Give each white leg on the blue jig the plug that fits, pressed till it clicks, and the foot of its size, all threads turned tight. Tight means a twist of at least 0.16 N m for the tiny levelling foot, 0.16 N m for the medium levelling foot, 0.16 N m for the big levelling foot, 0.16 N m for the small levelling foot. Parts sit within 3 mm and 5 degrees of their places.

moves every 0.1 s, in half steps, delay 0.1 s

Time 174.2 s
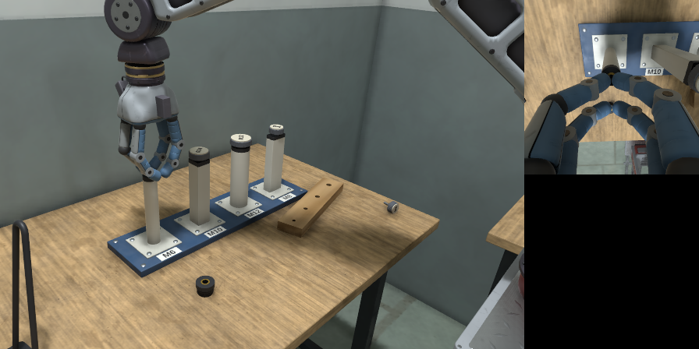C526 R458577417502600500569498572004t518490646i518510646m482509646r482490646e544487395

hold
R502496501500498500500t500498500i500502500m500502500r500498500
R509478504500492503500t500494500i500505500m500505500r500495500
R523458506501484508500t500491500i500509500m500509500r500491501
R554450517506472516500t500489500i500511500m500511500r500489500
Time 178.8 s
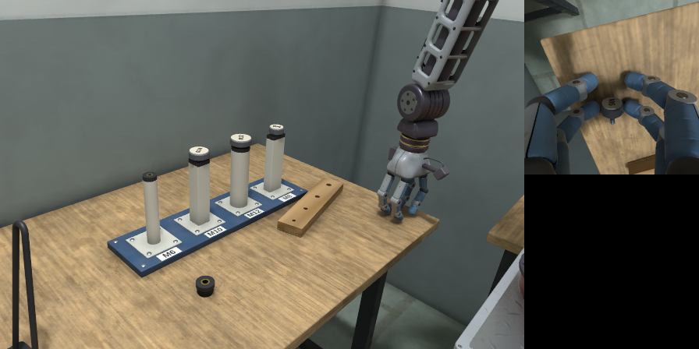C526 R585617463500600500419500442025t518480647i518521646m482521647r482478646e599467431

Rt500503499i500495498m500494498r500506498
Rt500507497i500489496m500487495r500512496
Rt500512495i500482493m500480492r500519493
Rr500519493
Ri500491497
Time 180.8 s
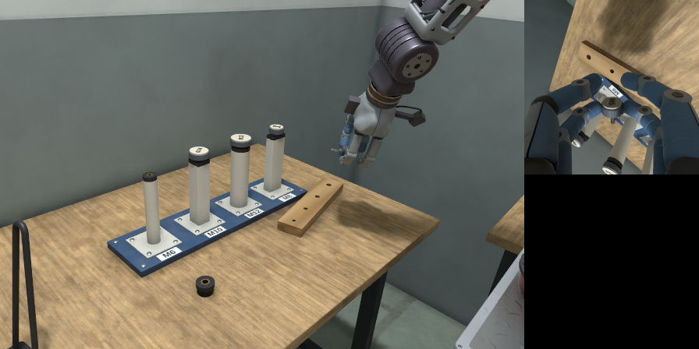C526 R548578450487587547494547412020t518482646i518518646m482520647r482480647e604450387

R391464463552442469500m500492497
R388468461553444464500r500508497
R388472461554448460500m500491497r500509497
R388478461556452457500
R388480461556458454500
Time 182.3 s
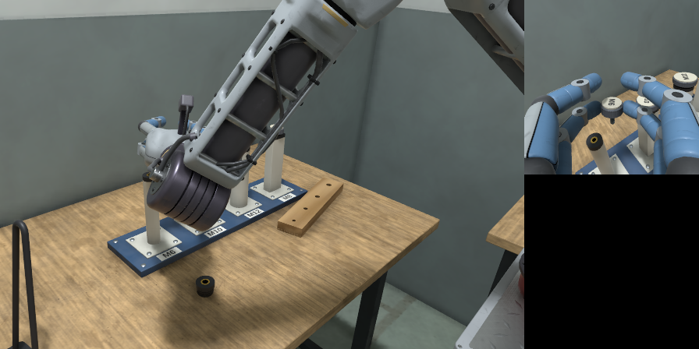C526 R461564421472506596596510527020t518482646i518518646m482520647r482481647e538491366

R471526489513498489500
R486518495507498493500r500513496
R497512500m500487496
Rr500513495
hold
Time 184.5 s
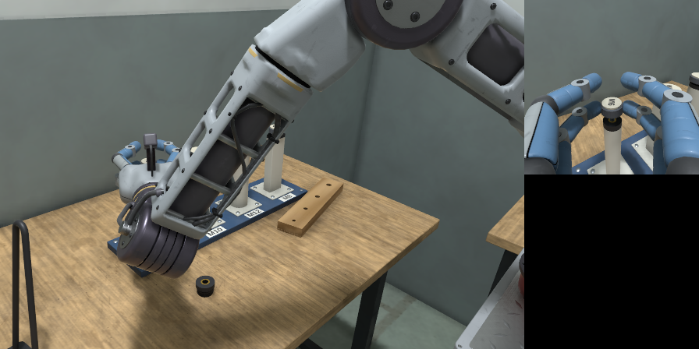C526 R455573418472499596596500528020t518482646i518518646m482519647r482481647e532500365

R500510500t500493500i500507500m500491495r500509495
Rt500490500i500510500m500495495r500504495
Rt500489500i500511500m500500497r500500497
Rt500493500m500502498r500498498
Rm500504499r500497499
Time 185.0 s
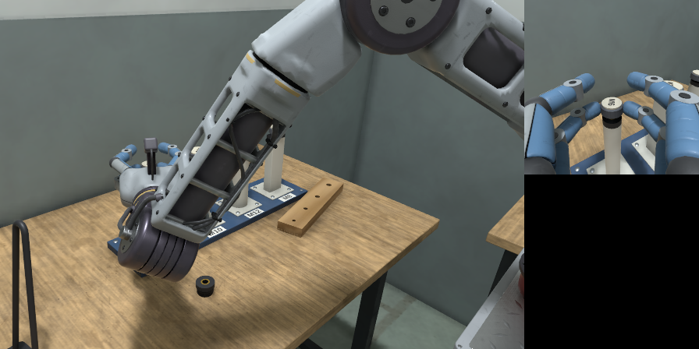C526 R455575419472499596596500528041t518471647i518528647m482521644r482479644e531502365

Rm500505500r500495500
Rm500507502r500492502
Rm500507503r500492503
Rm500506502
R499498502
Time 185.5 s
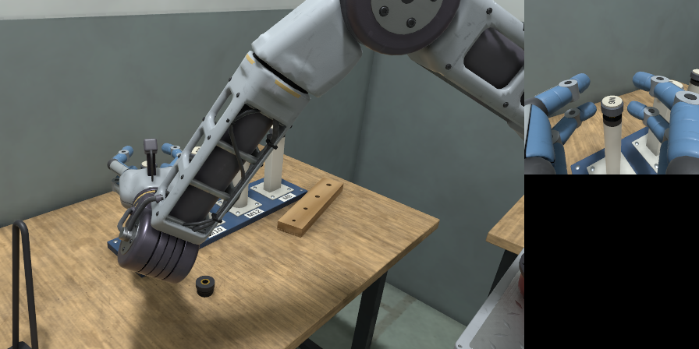C526 R455575418472499596596500528046t518469647i518531647m482529646r482471646e531502365

hold
R500490500497500500500
R500476500
R500464500490500503500
R498472499476502505500
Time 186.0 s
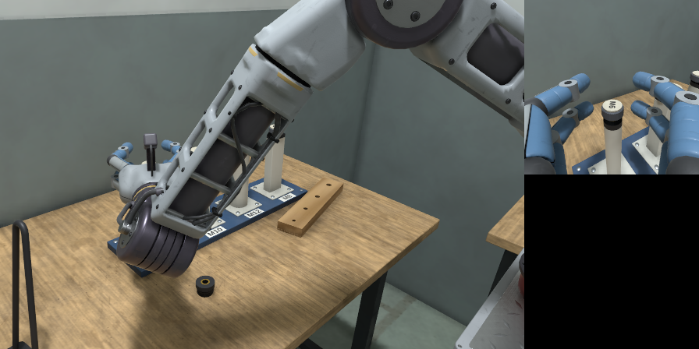C526 R455573419471500596596500529046t518469647i518531647m482531646r482469646e532500365

R498480499464502509500
R497486500457504508500
R497486500454506509500t500503500i500497500m500498500r500503500
R497486500454506509500t500506500i500494500m500494500r500506500
R497488500454508509500t500509500i500491500m500491500r500509500
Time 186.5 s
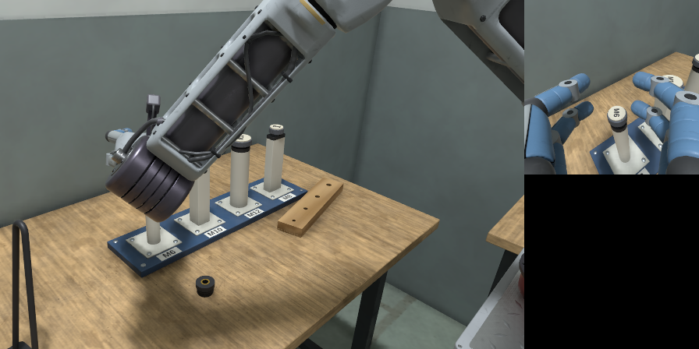C526 R455568418474531591596516522044t518470647i518530647m482530646r482470646e542485368

R499488502454510509500t500505500i500495500m500490500r500505500
R497490500454512509500t500505500i500495500m500496500r500505500
R496488502455514507500t500504500i500495500m500496500r500504500
R496490502454514506500t500504499i500494499m500497499r500505499
R498490503455516504500t501500500i500499500m500500501r500501500
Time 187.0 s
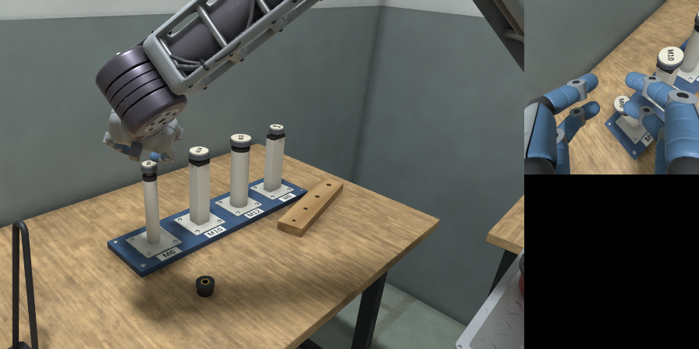C526 R454566418478560577596528506027t518479646i518522647m482521646r482478646e548479372

R498490503455516504500t500501500i500498500m500499500r500502500
R496496502456518503500t500506499i500492498m500492498r500508498
R496498505457520501500t500499500i500500501m500499500r500500501
R496504505457520498500t500499501
R499506504457520498500t500497501i500504501r500496501
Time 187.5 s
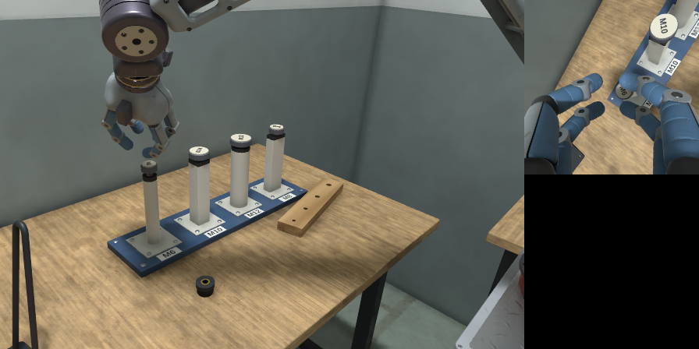C526 R453565418485585551594528480016t518484646i518515646m482516645r482484645e550477380

R500508503457520498500
R499506504458522497500
R499508504460520494500
R499508504466518493500
R500508503472516495500
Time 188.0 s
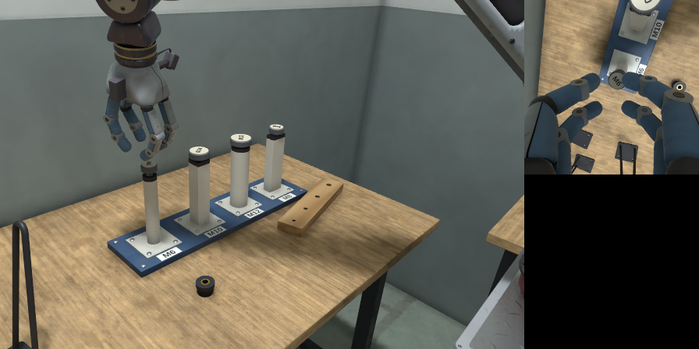C526 R453567418495598519588513455023t518481647i518519647m482519646r482481646e546482389

R500508503476514495500
R500506503484510496500
R500502503490506497500
R500500500
hold
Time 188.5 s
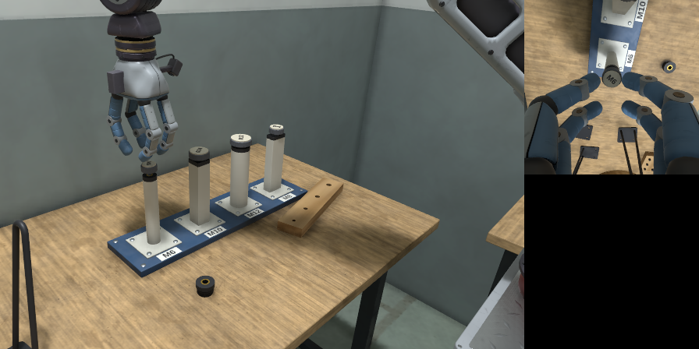C526 R454568419500600500583500445023t518481647i518519647m482519646r482481646e543487395

hold
R504510505
R506520509
R506524512
R504522508
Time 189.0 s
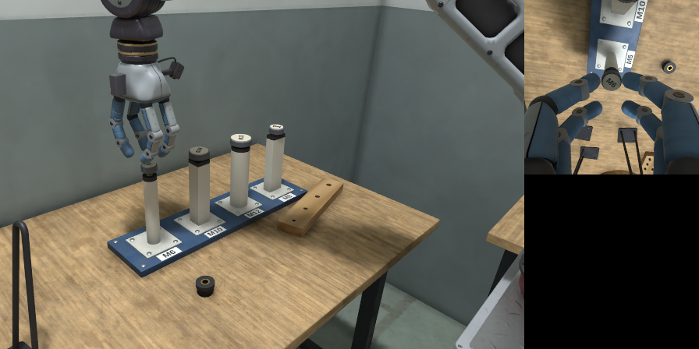C526 R454570419500600500583500445023t518481647i518519647m482519646r482481646e543487396

R502522504
R502520501
R500516500
R500512500
R500508500
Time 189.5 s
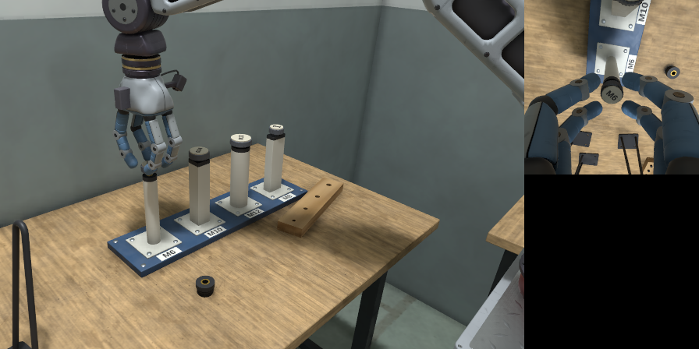C526 R455576420500600500583500445023t518481647i518519647m482519646r482481646e542489397

hold
hold
Rt500504500i500497500m500497500r500503500
Rt500505500i500495500m500496500r500505500
Rt500505500m500495500
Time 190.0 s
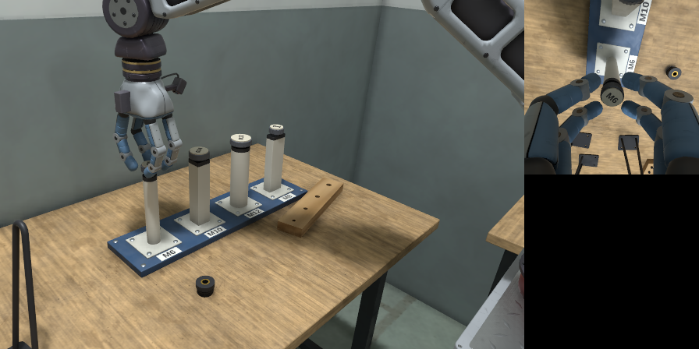C526 R455577420500600500583500445018t518483647i518517647m482518646r482482646e542489397

Rt500505500i500495500m500495500r500505500
Rt500505500i500495500m500495500r500505500
Rt500505500i500495500m500495500r500505500
Rt500505500i500495500m500495500r500505500
Rt500505500i500495500m500495500r500505500
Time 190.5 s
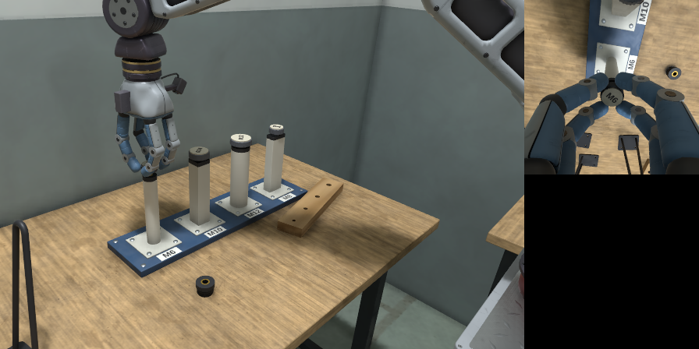C526 R455577420500600500583500445004t518491647i518511647m482512647r482489647e542489397

Rt500505500i500495500m500500499r500501500
Ri500494500
Rt500505497i500493496m500491496r500508496
Rt500509495i500486493m500484494r500515493
Ri500487492m500484494r500515493
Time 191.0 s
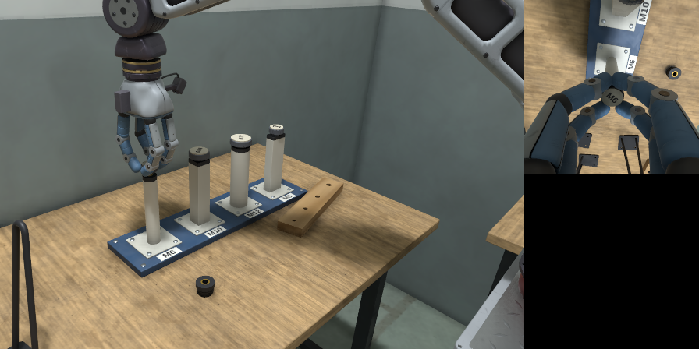C526 R455577420500600500583500445000t519494646i518507646m482510646r482491646e542489397

Rm500485494r500514494
Rt500509496i500487494
Ri500487494
Rm500487494r500513494
Rt499509495i500486493m500486494
Ri500485493r500514494
Rt499511494i500482491m500483492r500516492
R500500500t500512494i500481490m500482491r500518491
R500500500501526498500
R500500500501572498500
R502500501500606500500t499512494r500517491
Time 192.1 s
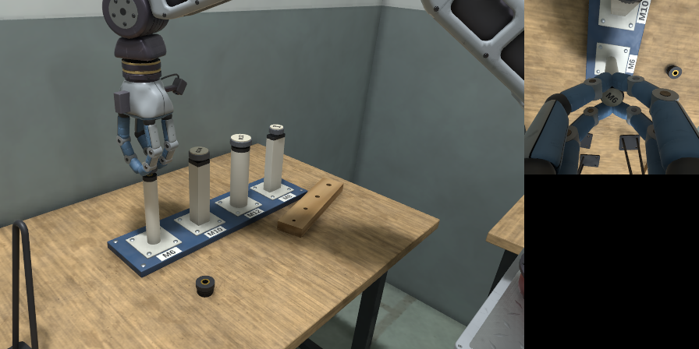C526 R455577420500600500576500435000t519495646i518506646m482507646r482494645e542489396

R502500501500618500500
R500500500501620498500
R500500500501622498500
R500500500503622500500
R500500500503622500500
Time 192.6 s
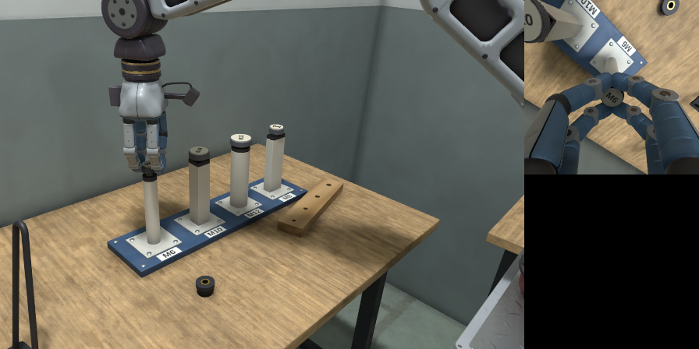C526 R455577420500600500492500400000t519495646i518506646m482507646r482495645e542489397

R500500500500620500500
R500500500500620500500
R499500502500622500500
R499500502503622500500
R499500502503622500500
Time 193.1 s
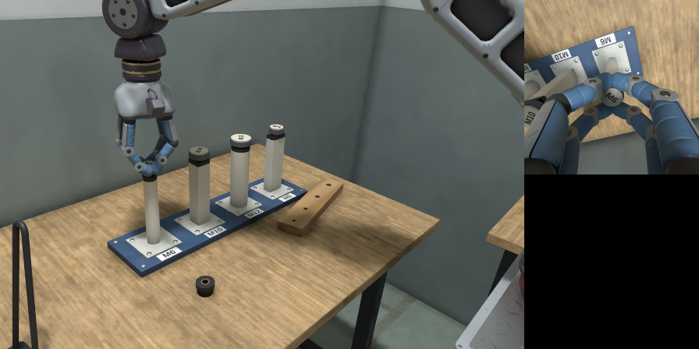C526 R455577420500600500405500470000t519495646i518506646m482506645r482494645e542489397

R499500502503620500500
R499500502500620500500
R499500502500622500500
R499500502502622501500
R499500502503620500500
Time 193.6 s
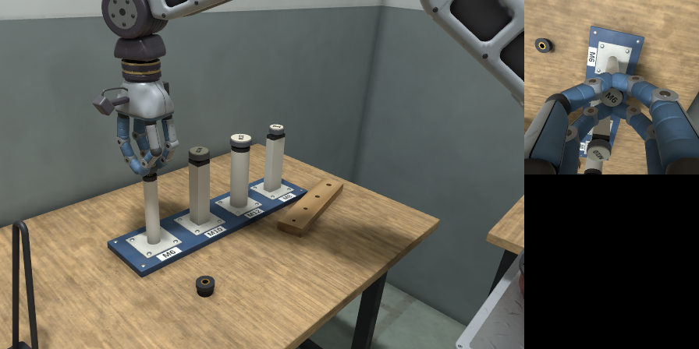C526 R455577420500600500421501561000t519495646i518506646m482506645r482494645e542489397

R499500502503620500500
R499500502500622500500
R499500502502622501500
R500500503503622500500
R499500502503620500500
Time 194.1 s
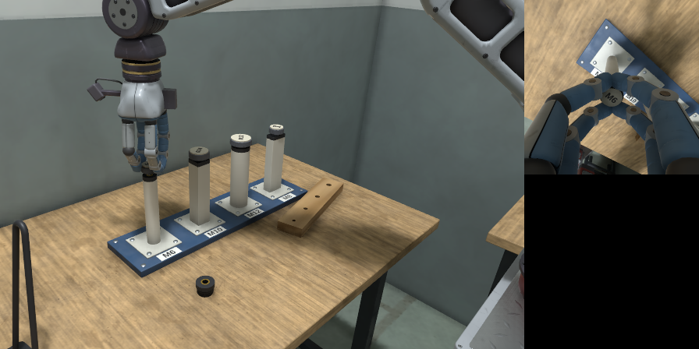C526 R455577420500600500527500596000t519495646i518506646m482506645r482494645e542489396

R499500502500620500500
R499500502500622500500t499510495i500484492m500485493r500515493
R500500503501622498500t499503498i500493496m500494497r500506497
R500500503503604500500t499494500i500504500m500504500r500495500
R499500502503576500500t500491501i500508501m500508501r500491501
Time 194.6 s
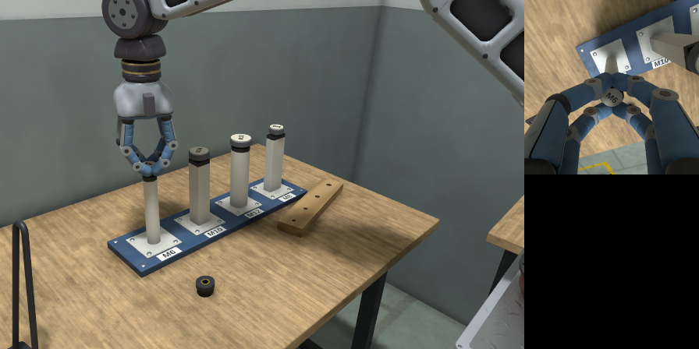C526 R455577420500600500595500532000t519495646i518506646m482507646r482494645e542489397

R500500500500518500500t500491501i500509501m500508501r500491501
R502500501500446500500t500492501i500509501m500509501r500491502
R502500501499394502500t500498500i500506501m500506501r500496501
R500500500498376499500i500501500m500501500r500499500
R500500500498374499500i500499500r500501500
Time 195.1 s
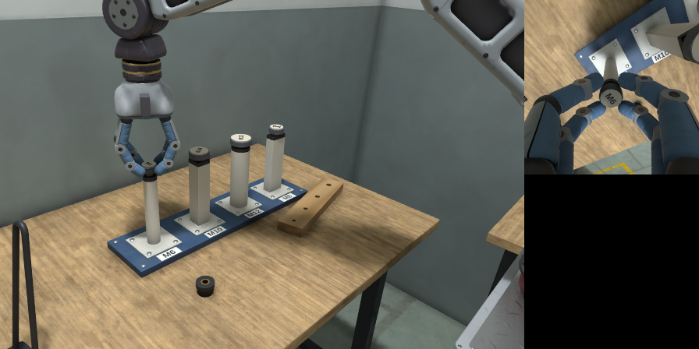C526 R455577420500600500587500549016t519484647i518516647m482517647r482484647e542489397

R500502500497374500500t500501500i500498500m500498500
R500500500499374502500
R500500500499374502500
R500500500500374500500
R500502500498374499500
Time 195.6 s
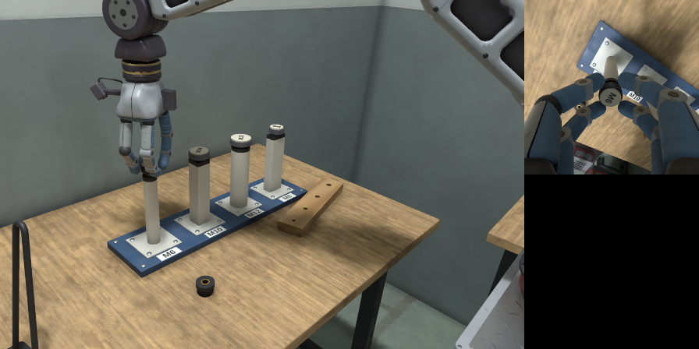C526 R455577420500600500494500600013t519485647i518515647m482515647r482485647e542489397

R500500500498374499500
R500500500497376500500
R500500500499376502500
R500500500499374502500
R500500500500374500500
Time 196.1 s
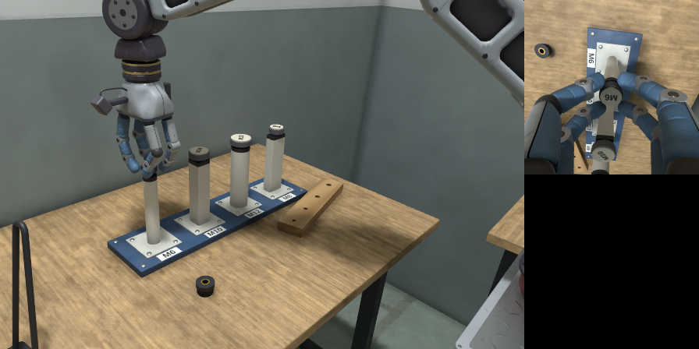C526 R455577420500600500408500539013t519485647i518515647m482515647r482485647e542489397

R500500500498374499500
R500500500498374499500
R500500500498374499500
R500500500499374502500
R500500500499374502500
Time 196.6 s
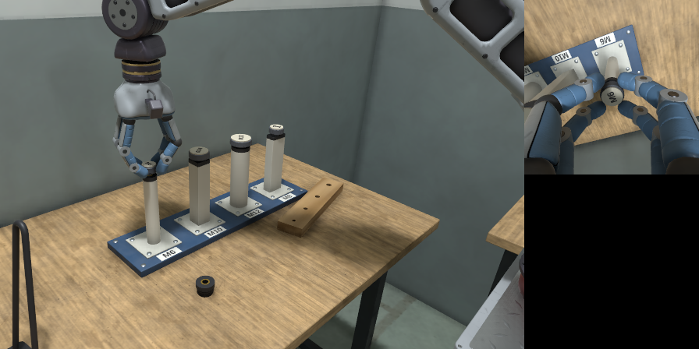C526 R455577420500600500425500434013t519485647i518515647m482515647r482485647e542489397

R500500500500374500500
R500502500498374499500
R500500500498374499500
R500500500497376500500
R498500499499396502500t500504500i500496500m500497500r500504500
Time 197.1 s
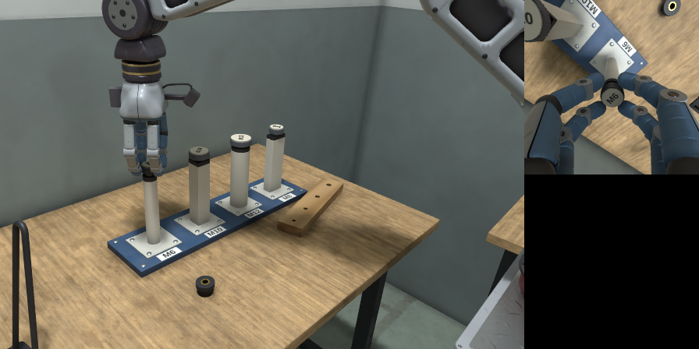C526 R455577421500600500515500401013t519485647i518515647m482515647r482485647e542489397

R500500500500434500500t500505500i500495500m500495500r500505500
R500500500500468500500t500505500i500495500m500495500r500505500
Rt500505500i500494500m500495500r500505500
Rt500505500i500499500m500495500r500505500
Rt499500500m500499500r500503500
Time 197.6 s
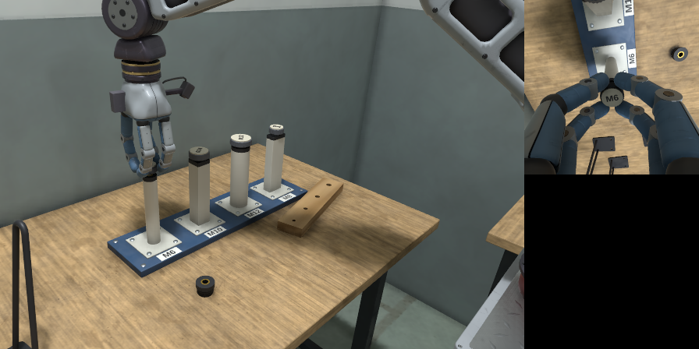C526 R455577420500600500564500423004t519491647i518510647m482511647r482490647e542489397

Rt500504497i500491496m500492496r500508496
R500500500500526500500t500509495i500484493m500485493r500514493
R500500500503572500500i500483493m500484493r500515493
R500500500503610500500t500509497
R500498500502622501500
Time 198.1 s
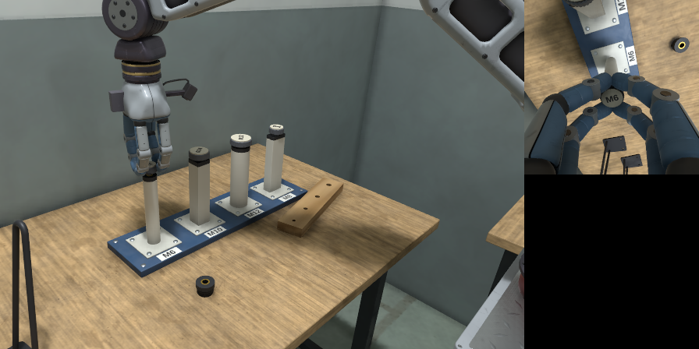C526 R455577420500600500545500411000t519494645i518507646m482507646r482494646e542489397

R500498500500624500500t499509496i500485492m500486493r500514493
R500500500500624500500t499511495i500482491m500483492r500517492
R499500502501624498500t499512494i500480490m500481491r500519491
R499498502503624500500
R500500500502624501500
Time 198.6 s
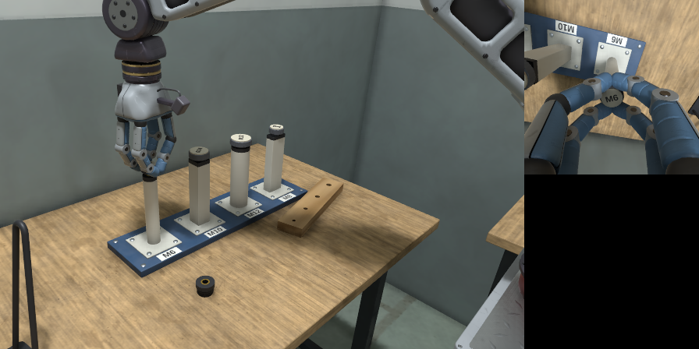C526 R455577420500600500441500419000t519495646i518507646m482506646r482494646e542489397

R500500500502624501500m500482490r500518490
R499500502500626500500
R499500502501626498500
R502500501501624498500
R500500500502624501500
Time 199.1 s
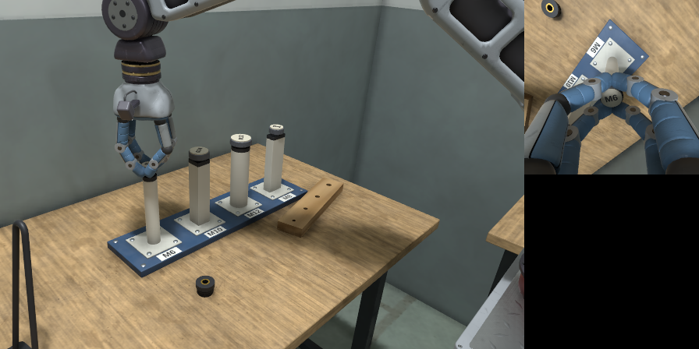C526 R455577420501600500404501527000t519495646i518506646m482506646r482494646e542489397

R500500500502624501500
R500500500503624500500
R499500502501624498500
R500500500500624500500
R500500500502624501500
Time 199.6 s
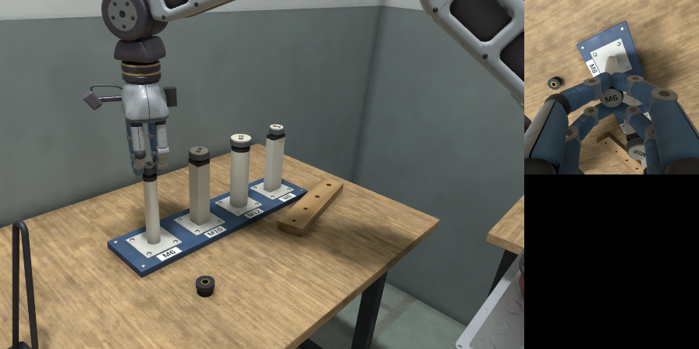C526 R455578420500600500480500598000t519495646i518506646m482506646r482494646e542489397

R500498500503624500500
R499498502501624498500
R499500502501624498500
R499500502503624500500t499511495i500483491m500484492r500516492
R500500500503624500500t499503498i500493496m500494496r500507496
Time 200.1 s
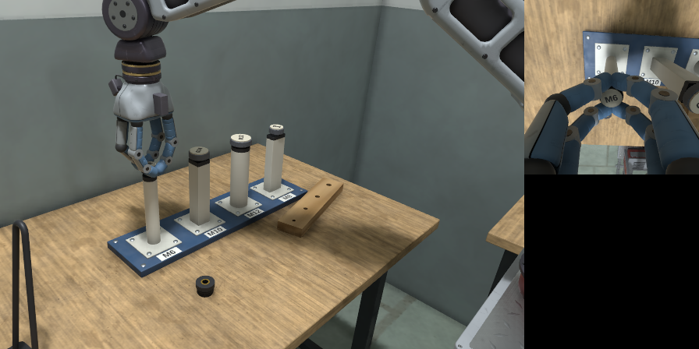C526 R455578420500600500578500562000t519495646i518506646m482506646r482494646e542489396

R499498502500608500500t499494500i500504499m500504500r500495500
R499500502500578500500t499491501i500508501m500508501r500492501
R499500502500518500500t500491501i500509501m500508501r500491501
R502498501500446500500t500492501i500508501m500508501r500491501
R502500501500394500500t500498500i500504500m500506500r500496500
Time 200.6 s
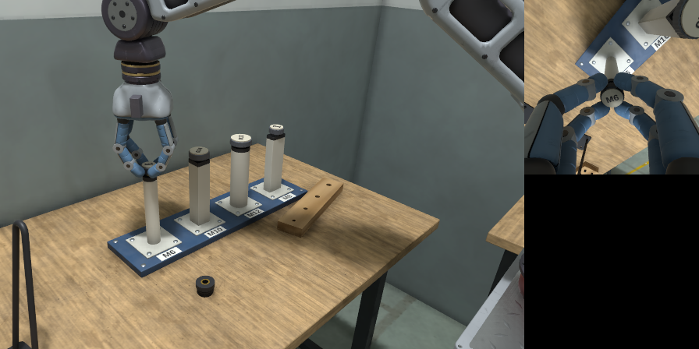C526 R455578420500600500600500504009t518487646i518512647m482512646r482488646e542489397

R500500500499376502500i500501500m500502500r500499500
R498500499497374500500t500502500i500499500m500499500r500501500
R500500500498374499500
R500500500500374500500m500498500r500501500
R500500500499374502500i500499500
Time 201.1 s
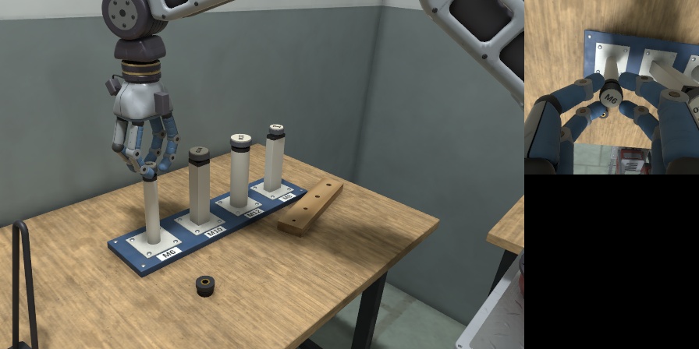C526 R455578421500600500538500592014t518485647i518515647m482515647r482485647e542489397

R500500500497374500500
R500500500498376499500
R500500500500376500500
R500500500499374502500
R500500500497374500500
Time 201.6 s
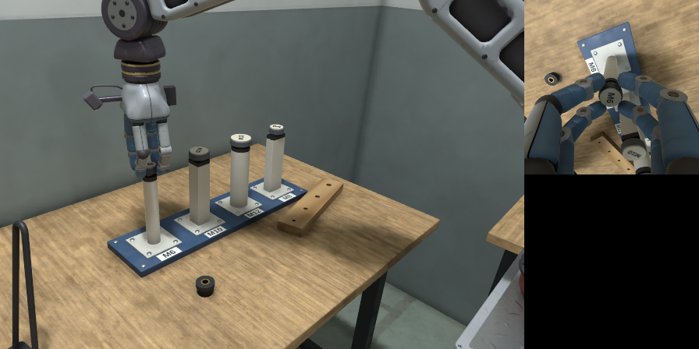C526 R455577420500600500434500575013t518486647i518514647m482515647r482485647e542489397

R500500500498374499500
R500500500500374500500
R500500500499374502500
R500500500497374500500
R500500500498374499500
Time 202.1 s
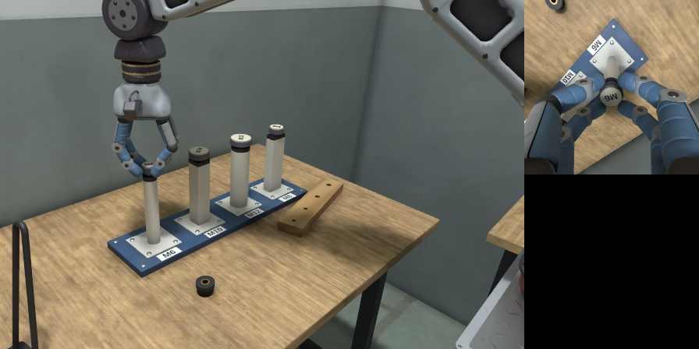C526 R455577420500600500401500484013t518486647i518514647m482515647r482485647e542489397

R500500500500374500500
R500500500500374500500
R500500500500376500500
R500500500498376499500
R501500498497374500500
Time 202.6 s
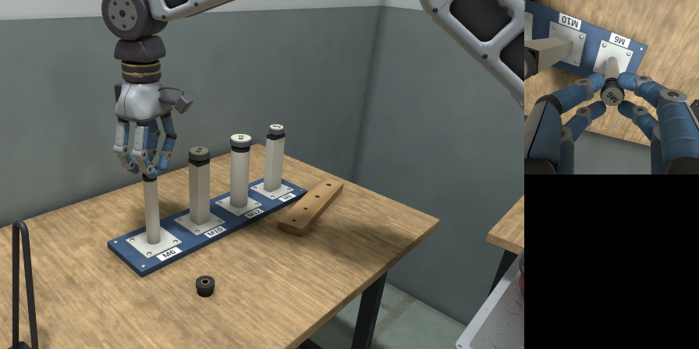C526 R455577421500600500470500404013t518486647i518514647m482515647r482485647e542489397

R500500500497374500500
R500498500499396502500t500504500i500496500m500497500r500504500
R500500500500434500500t500505500i500495500m500495500r500505500
R500500500500468500500t500505500i500495500r500505500
Rt500505500i500494500m500495500r500505500
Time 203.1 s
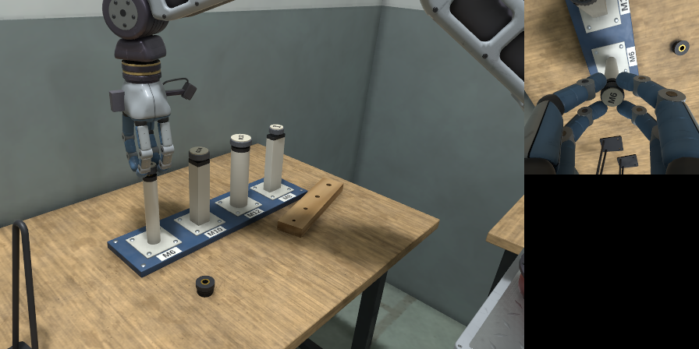C526 R455577420500600500561500421006t518489647i518511647m482512647r482489647e542489397

Rt500505500i500499500m500495500r500505500
Rt500505500m500494500r500506500
Rt500502499i500497499m500498499r500502499
R500500500500526500500t500506496i500488495m500490495r500509495
R500502500501572498500t500511494i500481491m500483491r500516491
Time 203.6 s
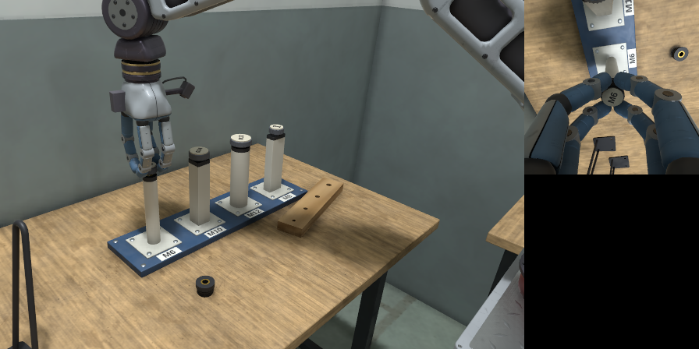C526 R455577420500600500562500422002t519493647i518510647m482510648r482492647e542489397

R500500500503608500500t500515493i500477489m500478489r500521489
R500498500503622500500
R500498500502624501500i500480490r500518491
R500498500500624500500
R500498500500624500500
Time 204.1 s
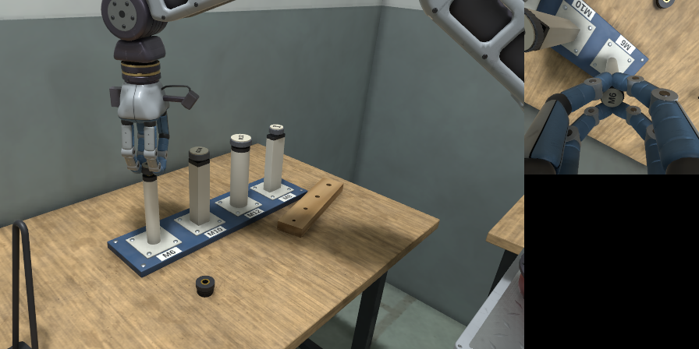C526 R455578420500600500471500404000t519495646i518506646m482506646r482495646e542489397

R500498500502626501500
R500498500503626500500
R499498502501624498500
R499500502500624500500
R499500502502624501500
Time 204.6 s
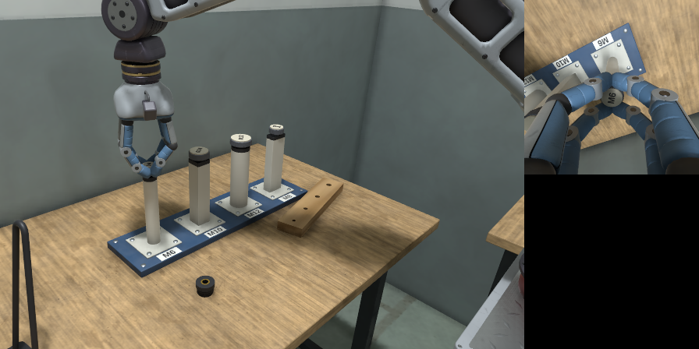C526 R455578420501600500404501472000t519495646i518506646m482506646r482495646e542489397

R500498500503624500500
R500498500503624500500
R499500502502624501500
R499498502502624501500
R499498502501624498500
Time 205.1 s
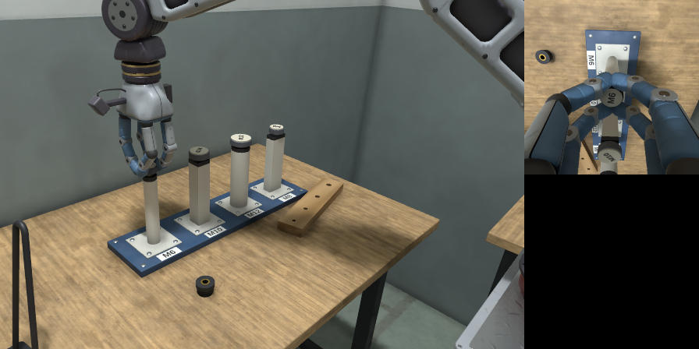C526 R455578420500600500440500580000t519495646i518506646m482506646r482494646e542489397

R500498500501624498500
R500498500503624500500
R500498500503624500500
R499500502502624501500
R499500502502624501500
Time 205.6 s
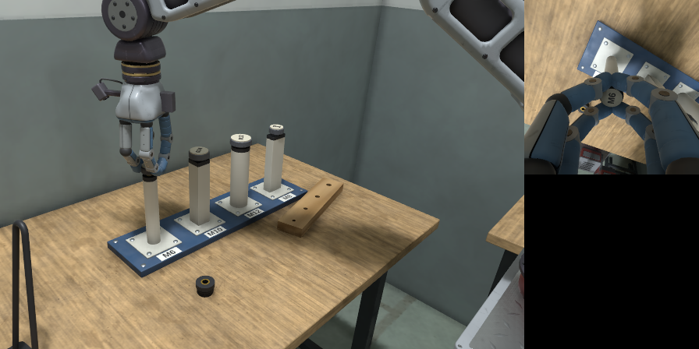C526 R455578420500600500534500594000t519495646i518506646m482506646r482494646e542489396

R499498502501624498500t499511494i500483491m500484491r500516491
R499498502501624498500t499503497i500493496m500493496r500507496
R499500502500608500500t499494500i500504500m500504500r500495500
R502498501502578501500t499491501i500508501m500508501r500491501
R502498501500518500500i500509501m500508501r500490501
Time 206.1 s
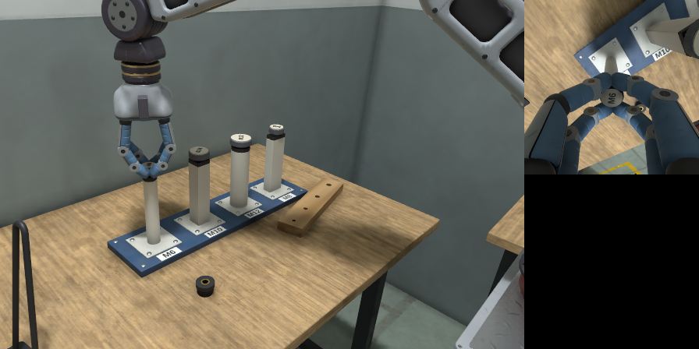C526 R455578420500600500599500516000t519494646i518507646m482507646r482494646e542489397

R500498500500446500500t500493501i500509501m500508501r500490501
R499502502498396499500t500497500i500505500m500504500
R500500500500376500500t500499500i500501500m500501500r500499500
R500502500500374500500t500501500i500499500m500499500r500502500
R501500498497374500500
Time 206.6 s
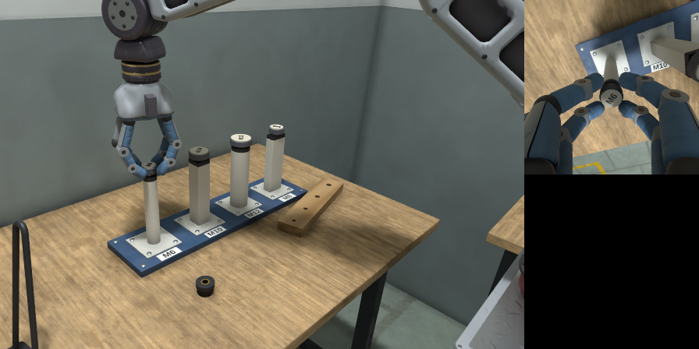C526 R455577421500600500575500567015t518485647i518516647m482516647r482483646e542489396

R500502500498374499500
R500500500497374500500
R500500500499374502500
R502500501499374502500
R500498500500374500500
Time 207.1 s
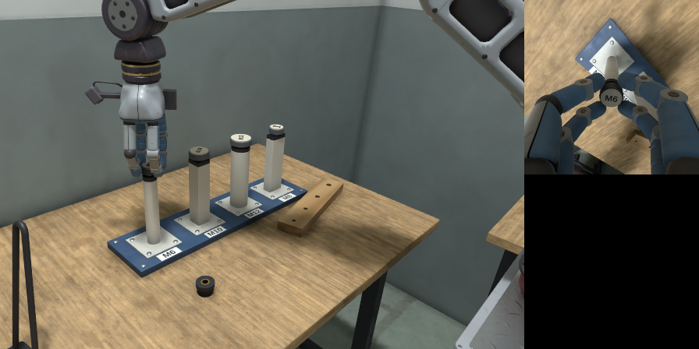C526 R455578421500600500473500596013t518486647i518515647m482515647r482485646e542489397

R498500499498374499500
R500500500498374499500
R500500500497376500500
R500500500499376502500
R500500500500374500500
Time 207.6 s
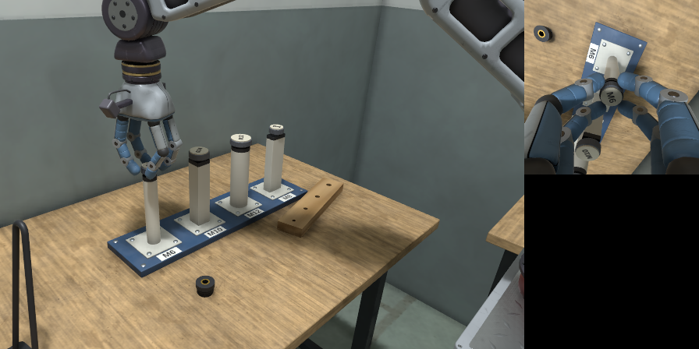C526 R455577420500600500402500518013t518486647i518515647m482515647r482485646e542489397

R500500500500374500500
R500500500498374499500
R500500500498374499500
R500500500497374500500
R500500500497374500500
